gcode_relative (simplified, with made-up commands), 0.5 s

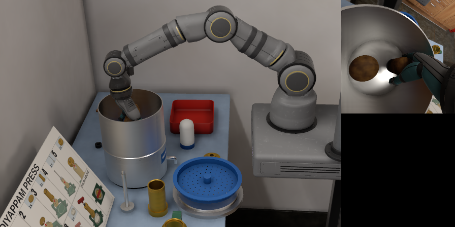R 561 38 937, 41 -27 -87, -72 49 -49, 78, tips 11 22 107, 20 110 93, 3 115 98. Base. Camera 237 1311 1780, 12 -84 -53, -99 -11 -5

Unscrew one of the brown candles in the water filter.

G91 G1 X-6.5 Y-11.9 Z0.8 A-2.5 B-3.4 C-24.7 S78.6
M100 (thumb) 0.3 1.8 -0.1
